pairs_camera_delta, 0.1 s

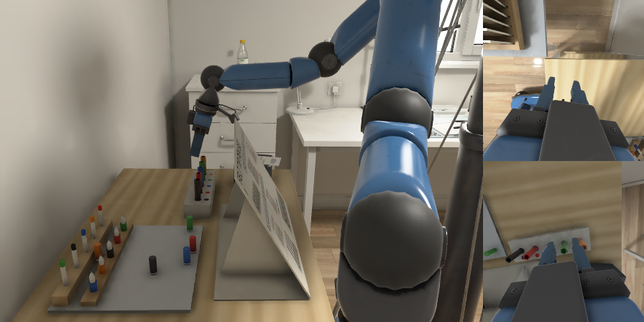R -139 -34 1234, -27 89 36, 0 -37 93, 34. L 110 278 367, -3 97 22, -99 -6 15, 34. Base. Camera 1345, 1 -94 -35

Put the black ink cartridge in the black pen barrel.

R: position x=-18 y=-12 z=-1 rotation rx=+1.5 ry=-1.1 rz=+2.8 | L: position x=+0 y=+0 z=+0 | base forward=+0 left=+0 turn_left=+0.0
